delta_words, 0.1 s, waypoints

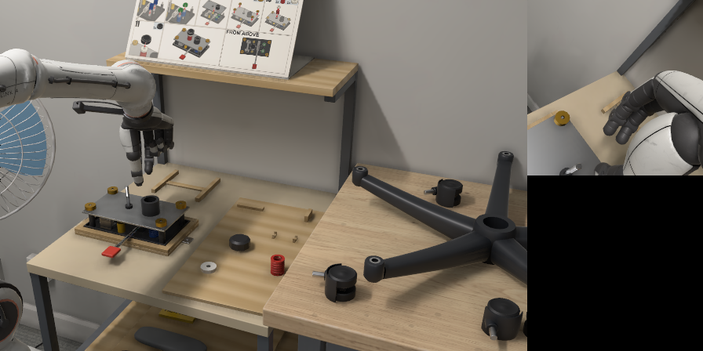R -285 651 1355, 0 100 0, 0 0 100, 39, tips 22 37 176, 34 97 178, 9 96 178, -14 57 94, -30 56 85. Base. Camera 785, 0 44 90, 100 -1 0

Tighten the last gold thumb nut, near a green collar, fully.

R right 61 down 18 near 23 ccw 12 close 1t501500500i500501500m500500500r500501500l500500500 B500500500
